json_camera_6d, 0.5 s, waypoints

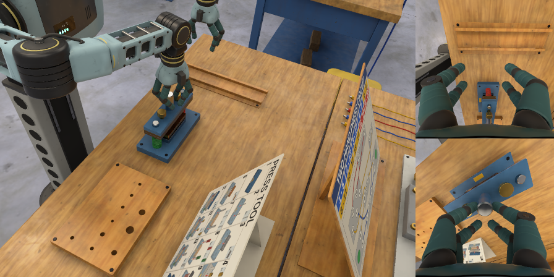R -99 -109 953, -8 66 74, 81 -39 43, 21, tips 18 -18 131, 19 19 131, -19 13 130, -19 -13 130. L -15 -320 1106, -7 66 74, 90 36 -23, 66, tips 19 41 131, 19 -41 131, -19 -41 131, -19 41 131. Camera 803, 7 -66 -74
{"right": {"position": [-0.099, -0.109, 0.953], "rotation": [-0.581, -0.636, 0.507, 0.810, -0.394, 0.434], "gripper": 0.021, "thumb": [0.018, -0.018, 0.131], "index": [0.019, 0.019, 0.131], "middle": [-0.019, 0.013, 0.130], "ring": [-0.019, -0.013, 0.130]}, "left": {"position": [-0.015, -0.320, 1.106], "rotation": [0.423, -0.656, 0.625, 0.903, 0.359, -0.234], "gripper": 0.066, "thumb": [0.019, 0.041, 0.131], "index": [0.019, -0.041, 0.131], "middle": [-0.019, -0.041, 0.131], "ring": [-0.019, 0.041, 0.131]}}

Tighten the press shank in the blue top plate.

{"right": {"position": [-0.118, -0.109, 0.952], "rotation": [0.452, -0.643, 0.618, 0.889, 0.380, -0.255], "gripper": 0.006, "thumb": [0.019, -0.011, 0.129], "index": [0.019, 0.012, 0.129], "middle": [-0.019, 0.009, 0.128], "ring": [-0.019, -0.008, 0.128]}, "left": {"position": [-0.015, -0.321, 1.106], "rotation": [0.427, -0.656, 0.622, 0.901, 0.362, -0.237], "gripper": 0.067, "thumb": [0.019, 0.042, 0.131], "index": [0.019, -0.041, 0.131], "middle": [-0.019, -0.041, 0.131], "ring": [-0.019, 0.041, 0.131]}}
